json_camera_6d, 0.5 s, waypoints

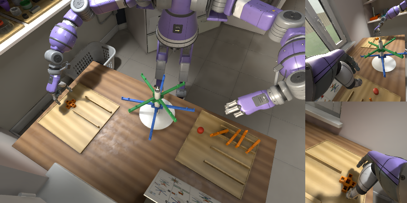R -497 -27 988, 21 59 78, -49 76 -44, 54, tips 15 0 125, 15 94 126, 6 44 74, -10 40 66. L 312 26 680, -17 33 93, 94 -24 26, 24, tips 15 -28 124, 24 -66 125, 6 -66 125, -10 -40 66. Base. Camera 918, -1 -51 -86
{"right": {"position": [-0.497, -0.027, 0.988], "rotation": [0.848, 0.290, -0.444, -0.487, 0.756, -0.438], "gripper": 0.054, "thumb": [0.015, 0.000, 0.125], "index": [0.015, 0.094, 0.126], "middle": [0.006, 0.044, 0.074], "ring": [-0.010, 0.040, 0.066]}, "left": {"position": [0.312, 0.026, 0.680], "rotation": [-0.310, -0.912, 0.270, 0.935, -0.242, 0.258], "gripper": 0.024, "thumb": [0.015, -0.028, 0.124], "index": [0.024, -0.066, 0.125], "middle": [0.006, -0.066, 0.125], "ring": [-0.010, -0.040, 0.066]}, "base": [0.000, 0.000, 0.000]}

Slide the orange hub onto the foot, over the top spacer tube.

{"right": {"position": [-0.514, -0.043, 1.000], "rotation": [0.852, 0.301, -0.428, -0.487, 0.755, -0.439], "gripper": 0.054, "thumb": [0.015, 0.000, 0.125], "index": [0.015, 0.094, 0.126], "middle": [0.006, 0.043, 0.073], "ring": [-0.010, 0.041, 0.065]}, "left": {"position": [0.312, 0.026, 0.680], "rotation": [-0.310, -0.912, 0.270, 0.936, -0.242, 0.258], "gripper": 0.024, "thumb": [0.015, -0.028, 0.124], "index": [0.024, -0.066, 0.125], "middle": [0.006, -0.067, 0.125], "ring": [-0.010, -0.041, 0.066]}, "base": [0.000, 0.000, 0.000]}
